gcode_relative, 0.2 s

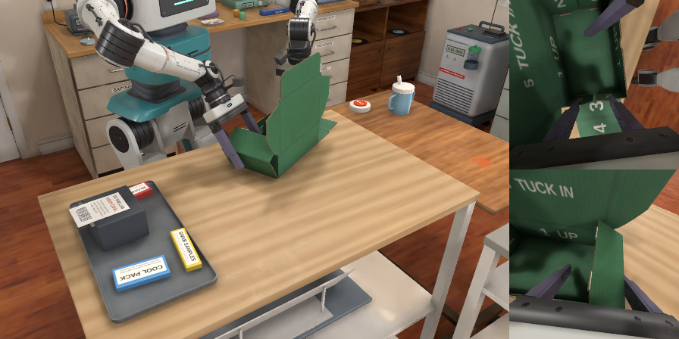R 466 -117 38, 58 4 -82, 5 -100 -1, 110. L 472 112 81, 1 0 -100, -100 -4 -1, 73. Base. Camera 1142 -991 695, -51 67 -54, 80 60 -1

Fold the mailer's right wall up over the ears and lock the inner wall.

T1 G91 G1 X-0.1 Y-0.5 Z-0.2
T2 G91 G1 X0.0 Y0.0 Z0.0 A0.0 B0.0 C0.0 S73.6
